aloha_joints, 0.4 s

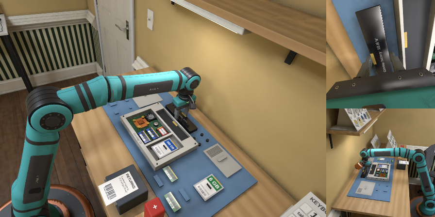R joints 19 18 80 0 82 -92, 795 -248 34, 0 0 -100, -96 28 0, 50. Base. Camera 135 -617 743, 60 44 -67, 65 -75 8
[0.327, 0.307, 1.404, 0.003, 1.430, -1.613, 0.45, 0.000, 0.000, 0.000]

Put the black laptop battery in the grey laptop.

[0.334, 0.286, 1.338, 0.003, 1.517, -1.620, 0.36, 0.000, 0.000, 0.000]
